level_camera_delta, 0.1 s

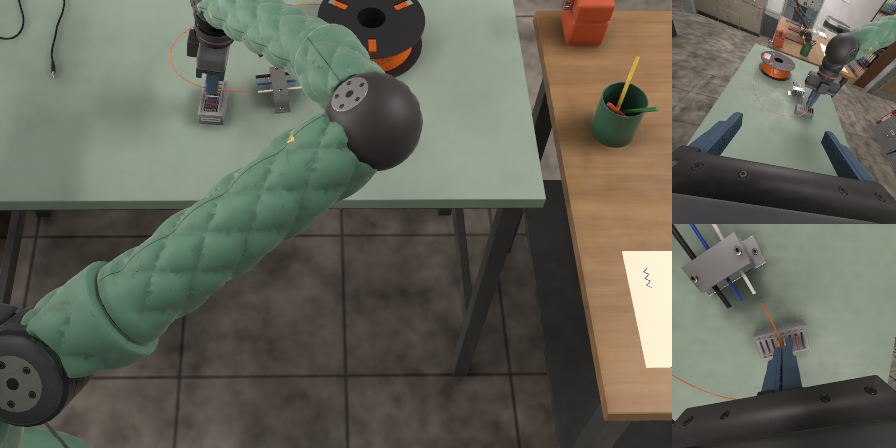R -188 1303 1126, -12 99 -2, -7 -3 -100, 1. L -461 1141 1272, 89 45 -8, -3 -12 -99, 110. Camera 2166, 2 84 54, 100 -2 0

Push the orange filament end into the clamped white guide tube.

R504506502500499500503 L500500500500500500500
